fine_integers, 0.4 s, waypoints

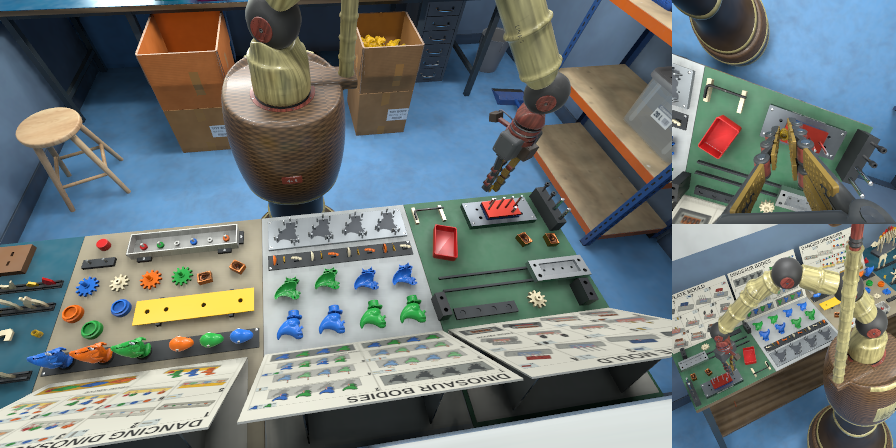R 341 544 121, 0 -1 -100, -38 93 -1, 12. Base. Camera 879 27 800, -56 9 -83, 14 99 2
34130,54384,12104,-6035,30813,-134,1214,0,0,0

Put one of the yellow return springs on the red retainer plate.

34155,57646,9536,-5890,30830,21,44,21,19,3
